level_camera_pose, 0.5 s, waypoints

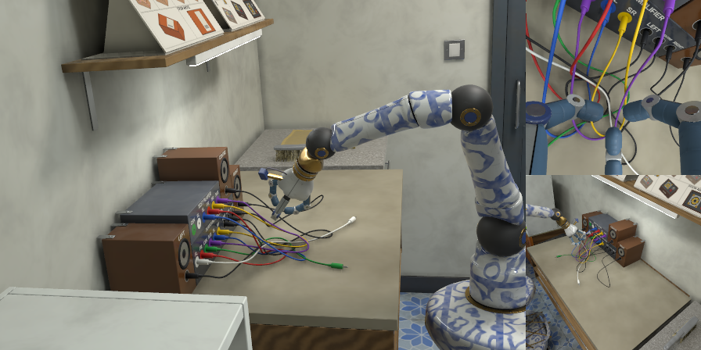R -6 562 1455, -44 79 43, 43 -23 87, 24, tips 0 -20 133, 17 10 132, -17 10 133. Base. Camera 687, -3 30 95, 100 8 0
R498641614456579543543477587024t500500500i500500500m500500500 B500500500

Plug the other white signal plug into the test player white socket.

R526649637491582556583474550024t500499500
